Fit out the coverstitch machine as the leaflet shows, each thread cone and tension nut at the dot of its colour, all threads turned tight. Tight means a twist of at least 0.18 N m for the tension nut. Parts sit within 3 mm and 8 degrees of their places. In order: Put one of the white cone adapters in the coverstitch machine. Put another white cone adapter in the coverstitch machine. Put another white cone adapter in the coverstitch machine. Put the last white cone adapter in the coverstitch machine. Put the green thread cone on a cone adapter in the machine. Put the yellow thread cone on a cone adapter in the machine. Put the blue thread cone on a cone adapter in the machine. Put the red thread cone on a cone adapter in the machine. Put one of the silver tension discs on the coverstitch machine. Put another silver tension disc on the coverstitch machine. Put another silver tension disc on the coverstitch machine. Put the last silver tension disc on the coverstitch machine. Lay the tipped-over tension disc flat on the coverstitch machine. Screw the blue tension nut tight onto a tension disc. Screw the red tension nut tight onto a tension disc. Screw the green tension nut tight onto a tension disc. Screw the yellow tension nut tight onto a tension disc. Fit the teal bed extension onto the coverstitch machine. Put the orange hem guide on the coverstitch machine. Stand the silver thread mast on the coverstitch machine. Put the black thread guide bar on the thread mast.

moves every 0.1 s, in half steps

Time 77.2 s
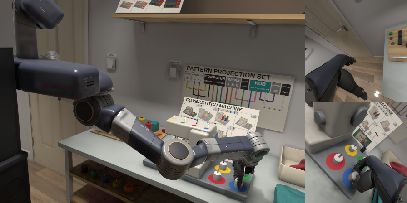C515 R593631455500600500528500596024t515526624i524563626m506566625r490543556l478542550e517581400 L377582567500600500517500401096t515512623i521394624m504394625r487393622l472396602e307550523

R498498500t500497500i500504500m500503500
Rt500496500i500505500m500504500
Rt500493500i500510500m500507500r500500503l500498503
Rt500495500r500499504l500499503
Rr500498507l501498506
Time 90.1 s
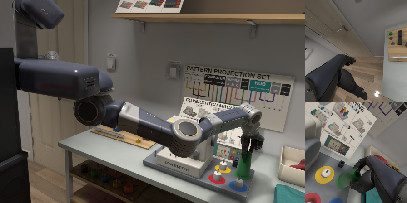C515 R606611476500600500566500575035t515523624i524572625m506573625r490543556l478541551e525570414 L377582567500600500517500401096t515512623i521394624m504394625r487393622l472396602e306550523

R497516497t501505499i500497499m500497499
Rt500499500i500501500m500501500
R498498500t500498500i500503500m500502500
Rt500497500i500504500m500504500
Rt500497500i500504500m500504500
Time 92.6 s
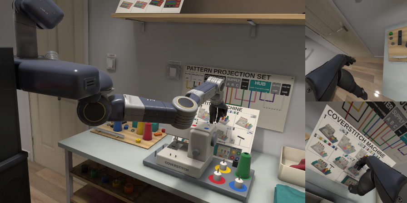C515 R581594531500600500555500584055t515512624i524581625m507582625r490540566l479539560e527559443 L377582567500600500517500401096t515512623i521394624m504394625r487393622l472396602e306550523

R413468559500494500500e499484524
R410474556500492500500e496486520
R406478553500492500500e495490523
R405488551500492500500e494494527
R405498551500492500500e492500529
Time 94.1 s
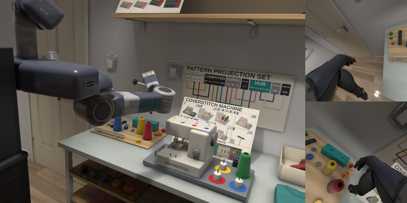C515 R505600579500600499544501590055t515512624i524581625m507582625r490540566l479539560e512557477 L377582567500600500517500401096t515512623i521394624m504394625r487393622l472396602e306550523

R421526560
R428530556
R448532542
R468530524
R486518507
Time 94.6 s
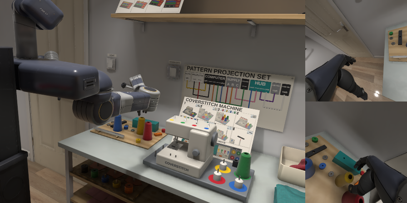C515 R490608591500600499544501590055t515512624i524581625m507582625r490540566l479539560e497560490 L377582567500600500517500401096t515512623i521394624m504394625r487393622l472396602e306550523

hold
hold
hold
R500498498
hold
R500510498e495500503
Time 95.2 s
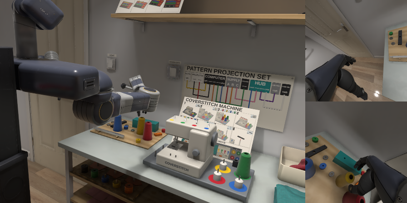C515 R490609591500600500544500590055t515512624i524581625m507582625r490540566l479539560e497561490 L377582567500600500517500401096t515512623i521394624m504394625r487393622l472396602e306550523

R502532498502498500500e498510502
R505548497t500509500i500492500m500492500
R505550497t500512500i500488500m500488500
R500534498t500512500i500488500m500488500
R498514498t501505500i500498500m500498500l500500499
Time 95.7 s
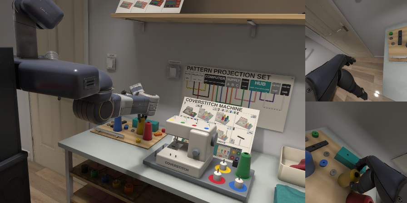C515 R490619592500600500543500590037t514520624i524572625m506572625r490540566l479539560e496565490 L377582567500600500517500401096t515512623i521394624m504394625r487393622l472396602e306550523

Rt501511498i499497499m500498499r500500497l501501498
Rt502520495i499493498m499494497l501500497
Rt502520495i499491498m499492497r500500497l501501497
Rt502522494i499487497m500489496r500500497
Rm500489497r500500497l500500498
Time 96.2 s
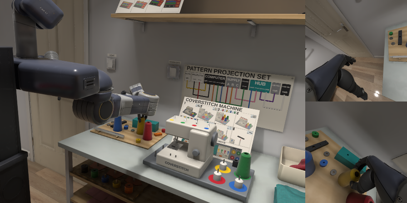C515 R490619592500600500543500590034t515523624i524573625m506571625r490540562l479540556e496566490 L377582567500600500517500401096t515512623i521394624m504394625r487393622l472396602e306550523

Rr500500497l500500498
Rr500500497l500500498
R503488497
R509466496m500490497r500501497l500501498
R524442495
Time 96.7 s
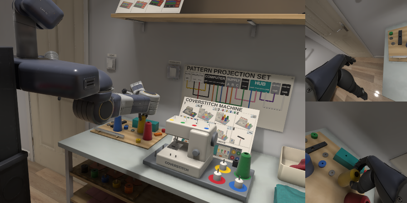C515 R491616592500600500544500590034t515523624i524572625m506571625r490540559l479540553e497564490 L377583567500600500517500401096t515512623i521394624m504394625r487393622l472396602e306550523

R545428492
R565426486r499501499l500501498
R579436477e527470481
R585446466e535472473
R584454455r500502499e541480462
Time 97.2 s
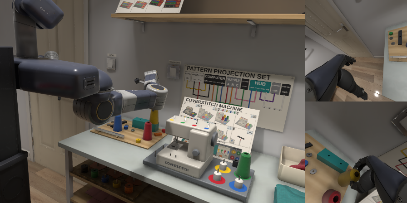C515 R512598586500600500543500590034t515523624i524572625m506571625r490542557l478541551e504556484 L377582567500600500517500401096t515512623i521394624m504394625r487393622l472396602e306550523

R578464442
R573472430
R567480421
R562486415
R560490415e542504423
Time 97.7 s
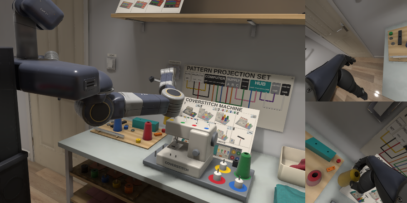C515 R531592566500600501543499590034t515523624i524572625m506571625r490543556l478541551e519557466 L377582567500600500517500401096t515512623i521394624m504394625r487393622l472396602e306550523

R560494415500500500500e536504422
R563496418e528506428
R567496421
R572494426
R577494431
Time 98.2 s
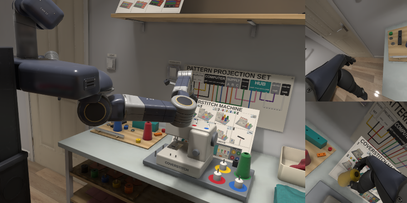C515 R551591544500600501543499590034t515523624i524572625m506571625r490543556l478541551e527559446 L377582567500600500517500401096t515512623i521394624m504394625r487393622l472396602e306550523

R582494436e506504462
R586494443e504496474
R588494446e502496484
R586494445e501496494
R584496443e499496496
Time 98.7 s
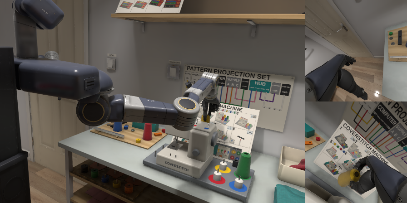C515 R575590528500600501543500590034t515523624i524572625m506571625r490543556l478541551e528559439 L377582567500600500517500401096t515512623i521394624m504394625r487393622l472396602e306550523

R583498439e498494498
R575502431e501494494
R562504422e500500480
R542508411e500512455
R517516403e498524428
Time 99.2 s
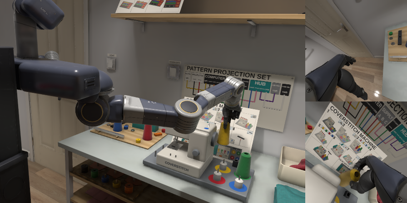C515 R592592507500600501544499590034t515523624i524572625m506571625r490543556l478541551e528559433 L377582567500600500517500401096t515512623i521394624m504394625r487393622l472396602e306550523

R495522403e493530412
R480528407
R475528427
R478528450
R485520474500500500500
